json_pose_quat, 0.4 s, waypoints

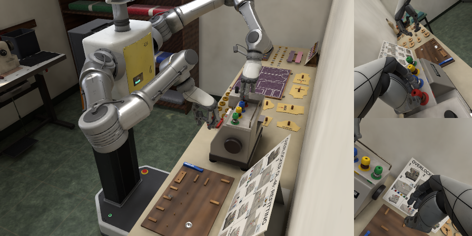R 495 -182 292, 0 0 -100, 100 1 0, 25, tips 15 30 135, 26 71 136, 7 71 135, -11 43 71. L 567 98 274, 0 0 -100, -13 99 0, 13, tips 16 -34 134, 26 -64 135, 7 -64 135, -11 -46 60. Base. Camera 805 -996 894, -38 74 -55, 90 44 -4
{"right": {"position": [0.495, -0.182, 0.292], "rotation": [0.001, 0.704, 0.710, -0.001], "gripper": 0.025, "thumb": [0.015, 0.030, 0.135], "index": [0.026, 0.071, 0.136], "middle": [0.007, 0.071, 0.135], "ring": [-0.011, 0.043, 0.071]}, "left": {"position": [0.567, 0.098, 0.274], "rotation": [0.002, 0.065, -0.998, 0.000], "gripper": 0.013, "thumb": [0.016, -0.034, 0.134], "index": [0.026, -0.064, 0.135], "middle": [0.007, -0.064, 0.135], "ring": [-0.011, -0.046, 0.060]}, "base": [0.000, 0.000, 0.000]}

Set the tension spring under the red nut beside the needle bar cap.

{"right": {"index": [0.026, 0.072, 0.136]}, "left": {"position": [0.567, 0.099, 0.278], "rotation": [0.001, 0.064, -0.998, 0.002], "gripper": 0.000, "thumb": [0.013, -0.045, 0.130], "index": [0.025, -0.059, 0.133], "middle": [0.007, -0.056, 0.132], "ring": [-0.012, -0.046, 0.060]}}
